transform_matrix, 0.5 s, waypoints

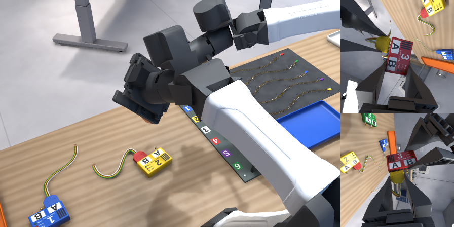R 364 229 233, 22 91 -35, -8 37 93, 34. L 345 291 249, 82 11 -57, -42 79 -45, 50. Camera -134 587 757, 57 -43 -70, -61 -79 -1
right matrix: -0.973 -0.078 0.218 0.364 0.174 0.371 0.912 0.229 -0.152 0.925 -0.347 0.233; gripper: 0.034
left matrix: -0.396 -0.420 0.817 0.345 -0.603 0.790 0.114 0.291 -0.693 -0.447 -0.565 0.249; gripper: 0.050

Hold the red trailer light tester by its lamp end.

right matrix: -0.973 -0.080 0.216 0.362 0.172 0.371 0.913 0.228 -0.153 0.925 -0.347 0.234; gripper: 0.024
left matrix: -0.406 -0.404 0.820 0.344 -0.600 0.795 0.095 0.290 -0.690 -0.453 -0.565 0.250; gripper: 0.040
